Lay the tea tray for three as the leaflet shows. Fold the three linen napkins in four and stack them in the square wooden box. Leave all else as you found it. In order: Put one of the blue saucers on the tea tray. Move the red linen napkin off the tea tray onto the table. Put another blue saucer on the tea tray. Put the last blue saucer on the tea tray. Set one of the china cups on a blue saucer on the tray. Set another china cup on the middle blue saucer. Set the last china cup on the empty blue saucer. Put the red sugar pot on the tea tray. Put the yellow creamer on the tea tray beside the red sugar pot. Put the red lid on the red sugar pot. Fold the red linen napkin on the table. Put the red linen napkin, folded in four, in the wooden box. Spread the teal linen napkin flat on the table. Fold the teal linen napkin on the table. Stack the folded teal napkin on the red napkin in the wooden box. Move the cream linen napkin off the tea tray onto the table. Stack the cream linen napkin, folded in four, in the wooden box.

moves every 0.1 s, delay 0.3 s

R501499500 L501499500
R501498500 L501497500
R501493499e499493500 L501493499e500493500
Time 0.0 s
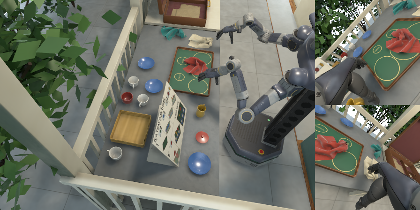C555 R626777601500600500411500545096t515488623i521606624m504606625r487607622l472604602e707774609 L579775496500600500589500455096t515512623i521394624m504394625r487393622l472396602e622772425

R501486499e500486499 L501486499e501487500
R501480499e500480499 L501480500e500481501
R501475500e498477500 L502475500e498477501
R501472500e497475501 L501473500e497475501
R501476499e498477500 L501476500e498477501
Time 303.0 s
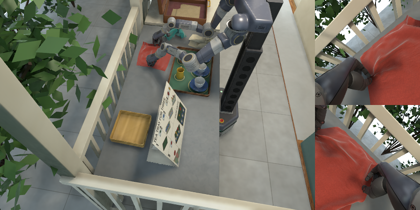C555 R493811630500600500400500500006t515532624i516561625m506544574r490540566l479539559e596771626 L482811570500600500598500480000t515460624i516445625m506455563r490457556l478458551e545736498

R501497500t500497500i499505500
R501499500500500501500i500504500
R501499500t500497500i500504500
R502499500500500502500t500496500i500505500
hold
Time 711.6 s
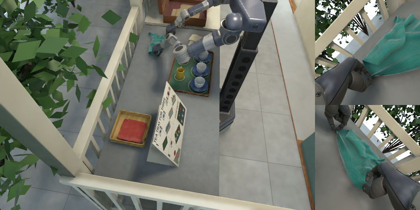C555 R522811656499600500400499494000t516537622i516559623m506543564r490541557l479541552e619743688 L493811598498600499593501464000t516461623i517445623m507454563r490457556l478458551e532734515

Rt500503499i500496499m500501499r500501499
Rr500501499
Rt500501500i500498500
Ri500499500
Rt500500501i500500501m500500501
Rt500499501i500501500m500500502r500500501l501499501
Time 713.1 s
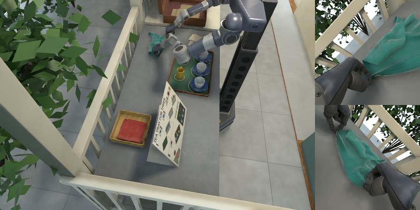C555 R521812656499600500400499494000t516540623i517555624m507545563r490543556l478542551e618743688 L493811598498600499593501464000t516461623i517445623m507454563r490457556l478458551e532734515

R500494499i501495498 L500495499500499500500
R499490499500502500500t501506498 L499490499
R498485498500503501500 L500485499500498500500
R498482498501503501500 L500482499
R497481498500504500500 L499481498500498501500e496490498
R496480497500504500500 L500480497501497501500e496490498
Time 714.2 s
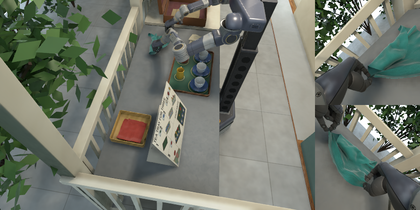C555 R518798655497600500400497504000t516540623i517555624m507545563r490543556l478542551e616742689 L493798597497600500595503470000t516461623i517445623m507455563r490457556l478458551e530728512

R492477499500503501500 L502477496500497501500e497490497
R493479498500504501500 L502480496500497501500
R495485498500503501500 L502485497
R497490499 L501490497500499500500
L501495498500499500500
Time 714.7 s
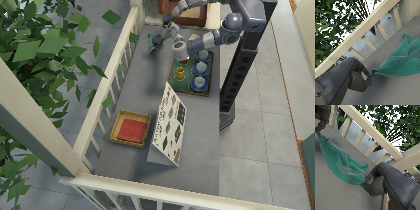C555 R512784655495600501401495512000t516540623i517555624m507545563r490543556l478542551e610738691 L493784595495600499597505476000t516461623i517445623m507455563r490457556l478458551e528723511

hold
hold
hold
R501499499
hold
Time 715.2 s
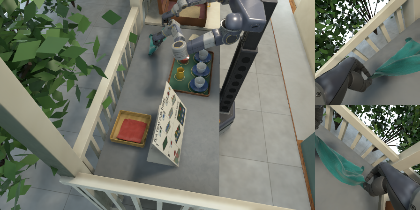C555 R511782655495600501401495513000t516540623i517555624m507545563r490543556l478542551e608737691 L493782595495600499597505478000t516461623i517445623m507455563r490457556l478458551e528722510

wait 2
R501496499500501501500 L501495498
R500491498 L502491497501499501500
R499484497 L503484495
R498479497501501501500 L504479493500499501500
R498475497501502501500 L504476491500498501500e498487493
R498474496500502501500e489487504 L504474491500498501500e498485493
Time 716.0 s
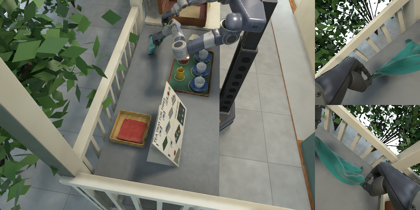C555 R511778654494600501401494514000t516540623i517555624m507545563r490543556l478542551e608736691 L494778594494600500597506479000t516461623i517445623m507455563r490457556l478458551e528721509

R498473496500502501500e489486504 L504473491500499501500e499487493
R498473497500502501500e489487503 L505473492500499501500e499488494
R499473497e490488502 L505474492500498501500e499488495
R501473497500501501500e492488503 L505474494e500488496
R503473497e493487503 L506473496500499501500e499488498
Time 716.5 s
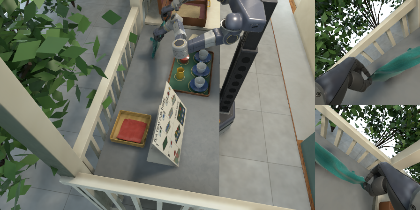C555 R509764653492600502402492517000t516540623i517555624m507545563r490543556l478542551e603730693 L495764589491600500598508481000t516461623i517445623m507455563r490457556l478458551e527714505

R505473497e494487503 L507472497e498487499
R506473498501500501500e495485503 L507473498500500501500e498487500
R507474499 L507473499e499488500
R508475498500500501500 L507475499e499489500
R509477498 L509478499e498487501
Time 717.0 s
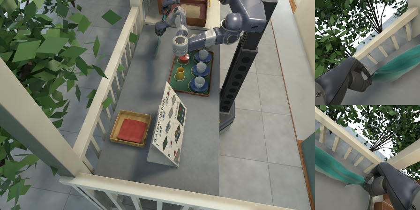C555 R510749652491600502402490518000t516540623i517555624m507545563r490543556l478542551e600722695 L498750588490599500598510483000t516461623i517445623m507455563r490457556l478458551e527707504

R510480498 L511481498e499490501
R510482497 L511481498
R511484497 L510483498
R511486497 L510487498
R508489498 L508490498
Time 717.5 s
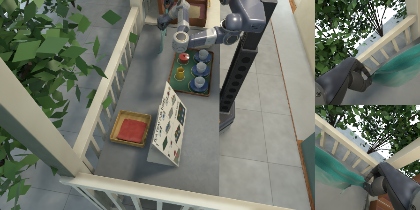C555 R515738651490599502402489518000t516540623i517555624m507545563r490543556l478542551e600716697 L503738587489599500598511483000t516461623i517445623m507455563r490457556l478458551e526701504

R505493498 L506493499
hold
hold
hold
hold
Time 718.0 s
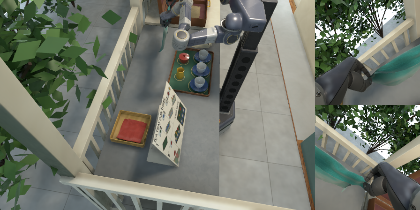C555 R518733650490599502402490518000t516540623i517555624m507545563r490543556l478542551e600714697 L506733587489599500598510483000t516461623i517445623m507455563r490457556l478458551e526699505

hold
hold
hold
hold
hold
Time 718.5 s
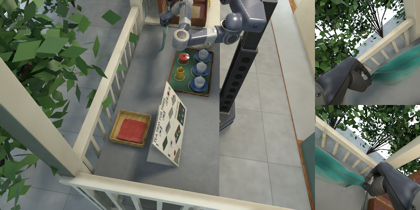C555 R518733650490599502402490518000t516540623i517555624m507545563r490543556l478542551e600714697 L506733587489599500598510483000t516461623i517445623m507455563r490457556l478458551e526699505

hold
hold
hold
hold
hold
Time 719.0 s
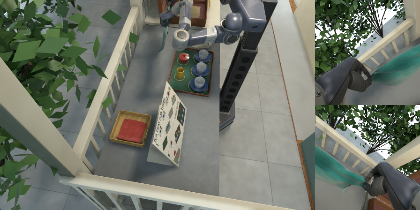C555 R518733650490599502402490518000t516540623i517555624m507545563r490543556l478542551e600714697 L506733587489599500598510483000t516461623i517445623m507455563r490457556l478458551e526699505

hold
hold
hold
hold
hold
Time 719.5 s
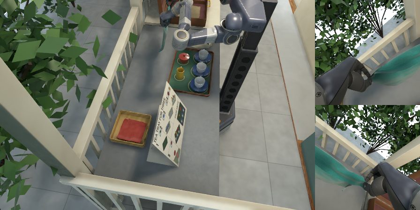C555 R518733650490599502402490518000t516540623i517555624m507545563r490543556l478542551e600714697 L506733587489599500598510483000t516461623i517445623m507455563r490457556l478458551e526699505

hold
hold
hold
hold
hold
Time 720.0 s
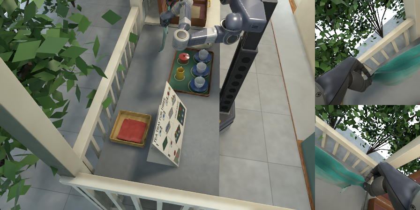C555 R518733650490599502402490518000t516540623i517555624m507545563r490543556l478542551e600714697 L506733587489599500598510483000t516461623i517445623m507455563r490457556l478458551e526699505

hold
hold
hold
hold
hold
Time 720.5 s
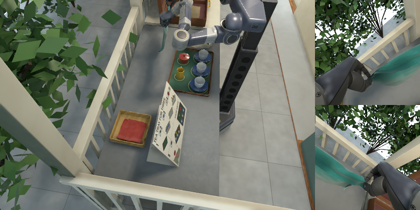C555 R518733650490599502402490518000t516540623i517555624m507545563r490543556l478542551e600714697 L506733587489599500598510483000t516461623i517445623m507455563r490457556l478458551e526699505

hold
hold
hold
hold
hold
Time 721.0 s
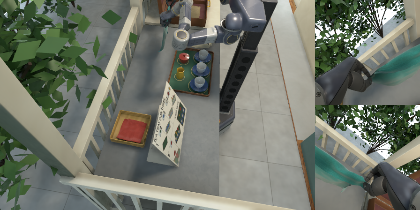C555 R518733650490599502402490518000t516540623i517555624m507545563r490543556l478542551e600714697 L506733587489599500598510483000t516461623i517445623m507455563r490457556l478458551e526699505

hold
hold
hold
hold
hold
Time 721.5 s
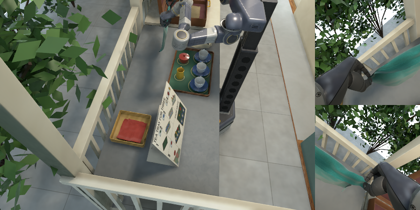C555 R518733650490599502402490518000t516540623i517555624m507545563r490543556l478542551e600714697 L506733587489599500598510483000t516461623i517445623m507455563r490457556l478458551e526699505

hold
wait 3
R502499499 L502500498
R503500500 L503500498
R505501500 L504501498
R507502499 L506502498
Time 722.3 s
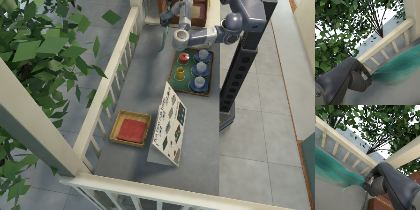C555 R518733650490599502402490518000t516540623i517555624m507545563r490543556l478542551e601714697 L506733586489599500598510483000t516461623i517445623m507455563r490457556l478458551e526699505

R507502499 L507502497
R507502499 L507502497
R507503499 L507503497
R507503499 L507503496
R508502499 L507503496
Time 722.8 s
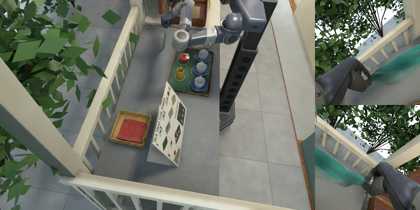C555 R521734651490599502402489518000t516540623i517555624m507545563r490543556l478542551e603716698 L509734586489599500598511483000t516461623i517445623m507455563r490457556l478458551e526700504

R508502499 L507503497
R507503500 L506502497e500499498
R506502500 L506502497e501499498
R505501499 L505501498e500500497
R504500499 L503501498
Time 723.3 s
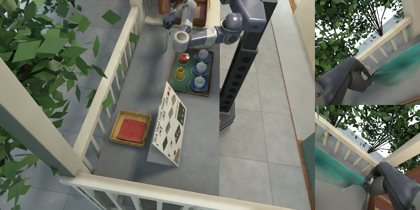C555 R525736651490599502402490518000t516540623i517555624m507545563r490543556l478542551e606717698 L512736584489599500598510483000t516461623i517445623m507455563r490457556l478458551e527701504

hold
hold
R501500499
hold
hold
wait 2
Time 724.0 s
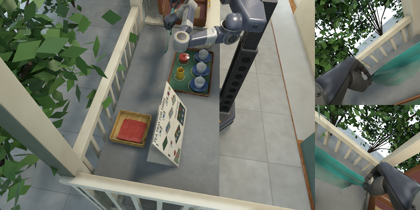C555 R526737651490599502402490518000t516540623i517555624m507545563r490543556l478542551e608718698 L513737584489599500598510483000t516461623i517445623m507455563r490457556l478458551e527701503

R501499499500498500500
R501499499500496500500
R501499499500493500500e506499501
R501499499500490499500
R501499499500489499500 L502499499
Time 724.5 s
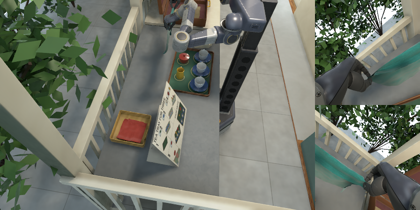C555 R526737651490599502402490514000t516540623i517555624m507545563r490543556l478542551e608719698 L513737584489599500598510483000t516461623i517445623m507455563r490457556l478458551e527701503

R501499499500488499500
R501499500500487499500
R501499500500487500500
R500499499500487500500
R501500499500487499500
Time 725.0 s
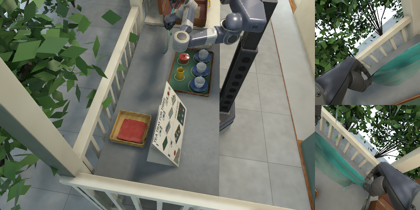C555 R526737651492600500401492491000t516540623i517555624m507545563r490543556l478542551e612720698 L513737584489599500598510483000t516461623i517445623m507455563r490457556l478458551e527701503

R501500499500488499500
R501499499500488499500
R501499499500488499500e498498500
R501499499500489499500
R501499499501492499500
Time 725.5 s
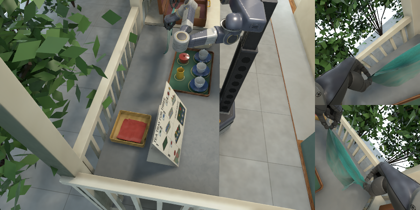C555 R526737651494600498405493470000t516540623i517555624m507545563r490543556l478542551e613722697 L513737584489599500598510483000t516461623i517445623m507455563r490457556l478458551e527701503

R501499499501495500500
R501499499500497500500
hold
hold
hold
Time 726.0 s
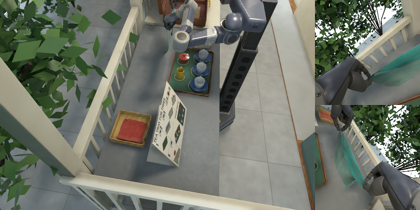C555 R526737651495600498410495457000t516540623i517555624m507545563r490543556l478542551e612722697 L513737584489599500598510483000t516461623i517445623m507455563r490457556l478458551e527701503

R501501499500501500500 L501501499
R502503499 L502503499
R504505498500502500500 L504505498
R506507498 L506507498
R506509498501502500500 L506509498
R506510498501503500500 L506510498
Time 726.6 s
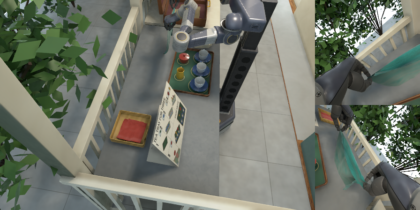C555 R526738650495600498409495459000t516540623i517555624m507545563r490543556l478542551e613723697 L514738584490599500598510483000t516461623i517445623m507455563r490457556l478458551e527701503

R506510498500503500500 L506510498
R506510498500502500500 L506510498
R506510498500502500500 L506510499
R506509497500502500500 L506510499
R506508498500503500500 L506509498e500501498
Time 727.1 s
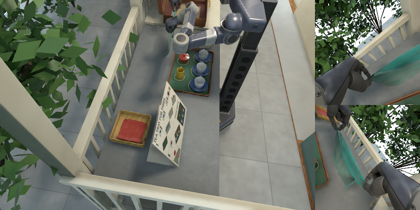C555 R530745650495600498407495463000t516540623i517555624m507545563r490543556l478542551e617727696 L517744583489599500598510483000t516461623i517445623m507455563r490457556l478458551e527705503

R506508498 L506508498
R504506498500501500500e506501500 L504506498
R503504499500501500500e504500500 L502504499
R500503500 L500504499
R497503500 L498504499500500501500
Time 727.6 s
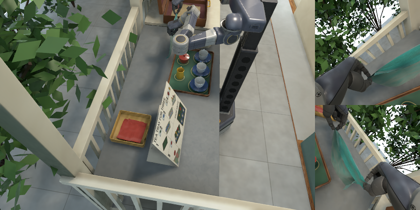C555 R532749649495600498406495466000t516540623i517555624m507545563r490543556l478542551e620730695 L519749583489599500598511483000t516461623i517445623m507455563r490457556l478458551e527706503

R493505500500500501500 L494505500
R491507500 L490507501501500501500
R489509501 L488509501
R487509502 L487509501500500501500
R485508502500500501500 L485508501500500501500
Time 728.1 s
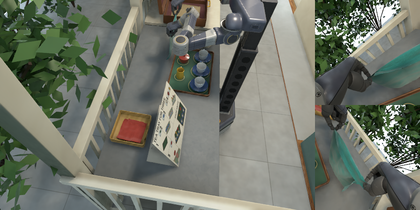C555 R529752650495600498406494467000t516540623i517555624m507545563r490543556l478542551e619732694 L516752583488599500598512483000t516461623i517445623m507455563r490457556l478458551e527708503

R484507502 L484507501
R483506502 L483506501501500502500e501501498
R482506502 L482506502e500499498
R482507502500500501500 L481507502
R482508502e488499498 L482508502500500501500
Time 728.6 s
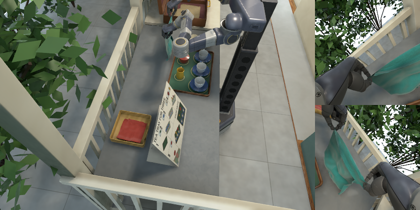C555 R520756652494600498406494467000t516540623i517555624m507545563r490543556l478542551e613733693 L507756585487599501598513483000t516461623i517445623m507455563r490457556l478458551e528710502

R482510503 L483510502
R483511503 L483512501
R483512502500500501500 L483513501501500501500
R483512502 L483512502i500504499
R483513502 L483513502500500501500
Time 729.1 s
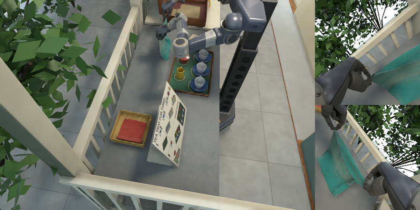C555 R508763654494600498406493467000t516540623i517555624m507545563r490543556l478542551e606734692 L495763587486599501597514483000t516461623i517445623m507455563r490457556l478458551e528712502

R483514502500500501500 L483513501500500502500
R484514503 L484514501e500505503
R485514503 L484514501e499503506
R485514502 L484514501
R485514502 L485515501
